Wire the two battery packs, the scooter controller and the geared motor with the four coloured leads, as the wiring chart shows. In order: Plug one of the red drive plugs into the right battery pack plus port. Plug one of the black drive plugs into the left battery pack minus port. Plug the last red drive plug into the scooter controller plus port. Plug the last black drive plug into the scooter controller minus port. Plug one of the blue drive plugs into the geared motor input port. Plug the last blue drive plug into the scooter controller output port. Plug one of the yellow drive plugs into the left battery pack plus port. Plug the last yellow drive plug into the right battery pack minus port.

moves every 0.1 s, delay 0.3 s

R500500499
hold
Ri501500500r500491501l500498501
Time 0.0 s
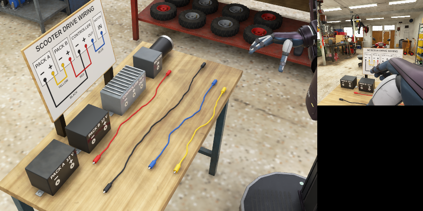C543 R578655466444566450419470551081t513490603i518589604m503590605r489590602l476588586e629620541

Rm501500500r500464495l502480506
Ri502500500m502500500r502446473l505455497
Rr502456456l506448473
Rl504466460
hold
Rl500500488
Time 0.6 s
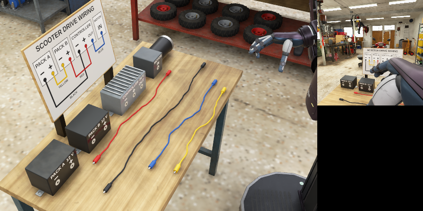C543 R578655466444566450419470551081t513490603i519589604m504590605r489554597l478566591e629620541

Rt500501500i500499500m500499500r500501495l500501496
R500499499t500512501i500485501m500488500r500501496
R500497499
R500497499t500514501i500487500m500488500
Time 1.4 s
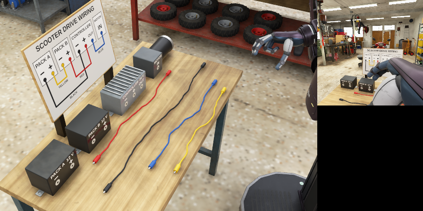C543 R578655466444566450419470551062t513501604i520574605m505578605r491534556l482533551e630620541

Rt500503500i500498500m500496500
Rt500503500
Rt500504499i500498499m500497499l500500499
R500500498t501513498i500493499m500493498r500500498l501500498
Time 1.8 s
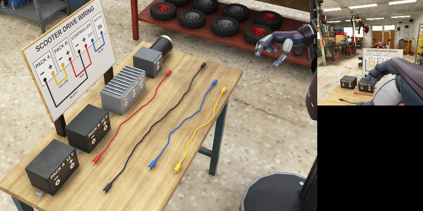C543 R578655466444566450419470551040t513512605i520565605m505564605r491534556l482533551e630620541

Rt500501500i500501500m501500500r501500500l501500500
Ri500502501m500502501r500500501
Rr500500501l500500501
Ri500501500
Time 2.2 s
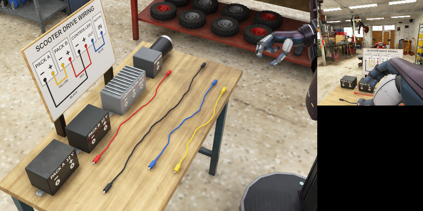C543 R578655466444566450419470551026t513521604i520559605m505559604r491534555l482533549e630620541

B501500501
B504501506
R499500499 B509504516
B516507527
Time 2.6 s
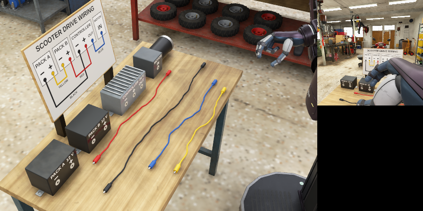C543 R578654466444566450419470551034t513517604i520562605m505563605r492534556l482533550e630620541

B522509538
B528512548
B533515557
B538517564
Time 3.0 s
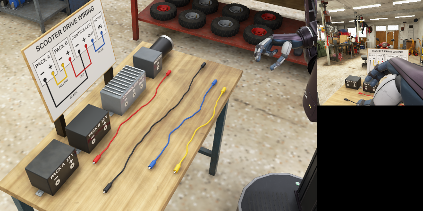C543 R575654459446566447417470546034t513517604i520562605m505563605r492534556l482533550e624620538

B541518571
B544520576
B545521579
B546522581
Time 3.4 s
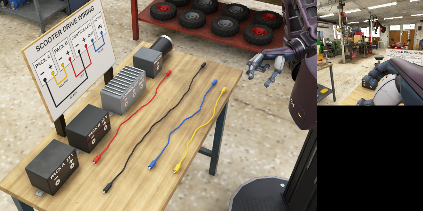C543 R567654439456566438410470532034t513517604i520562605m505563605r492534556l482533550e603620525

B548523584
B547522581
B546521579
B543520576
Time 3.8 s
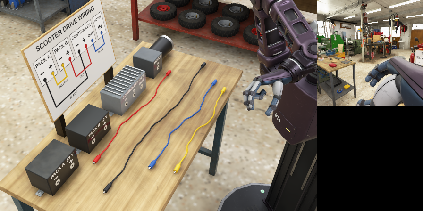C543 R562654409472566430405470510034t513517604i520562605m505563605r492534556l482533550e578620502

B540519570
B536517563
B531514554
B527511546
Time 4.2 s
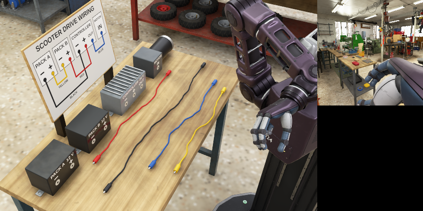C543 R563655379489566426405470488034t513517604i520562605m505563605r492534556l482533550e558620474

B521508535
B514506524
B507503513
hold
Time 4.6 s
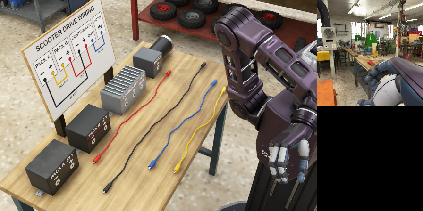C543 R569655360500566425408470474034t513517604i520562605m505563605r492534556l482533550e548620451

hold
hold
hold
hold
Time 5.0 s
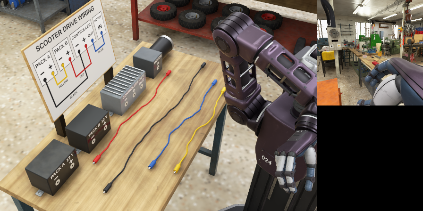C543 R571654356502566425409470471034t513517604i520562605m505563605r492534556l482533550e546620444

hold
hold
hold
hold
